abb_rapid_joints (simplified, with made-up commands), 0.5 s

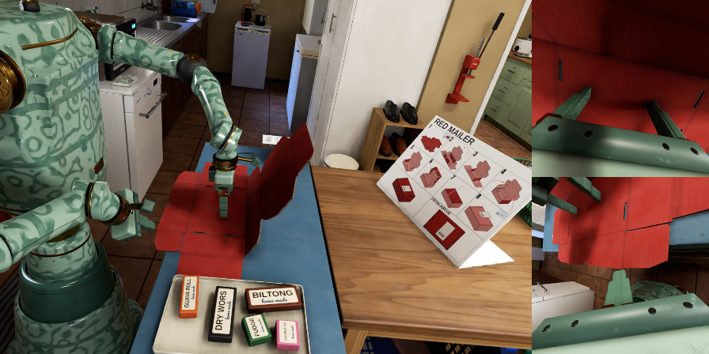R joints 20 63 -61 136 42 -49 77, 309 -133 26, 38 57 -73, 28 -82 -50, 0. L joints 85 7 -108 73 107 -81 92, 491 17 15, 5 0 -100, -1 -100 0, 99. Torso joints 406. Base. Camera 522 -878 628, 8 86 -50, 99 -2 12
T_ROB_R: MoveAbsJ [19.6,62.6,-60.8,136.2,41.7,-48.6,76.6], v10, fine, tool0;
T_ROB_R: g_MoveTo 0.0;
T_ROB_L: MoveAbsJ [85.1,7.3,-108.3,73.3,106.6,-80.5,91.6], v10, fine, tool0;
T_ROB_L: g_MoveTo 99.2;
Set_torso [406.0];
Set_base [0.0,0.0,0.0];

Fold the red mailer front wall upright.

T_ROB_R: MoveAbsJ [18.4,52.5,-62.7,129.4,37.2,-51.4,76.6], v150, fine, tool0;
T_ROB_L: MoveAbsJ [84.5,6.1,-109.1,71.8,106.4,-81.1,91.8], v20, fine, tool0;
T_ROB_L: g_MoveTo 100.0;
Set_base [0.1,0.1,0.0];
